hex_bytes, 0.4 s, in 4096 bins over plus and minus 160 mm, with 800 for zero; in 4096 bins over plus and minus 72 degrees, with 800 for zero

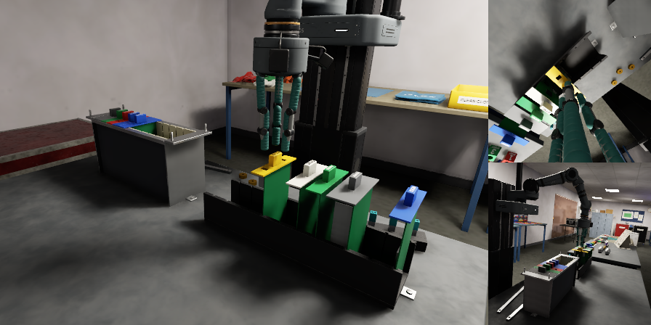R 67 189 609, 0 100 1, -79 0 62, 32. Base. Camera 408, 1 36 93, 100 -2 0

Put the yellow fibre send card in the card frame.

80080293F800800800C0A800800800
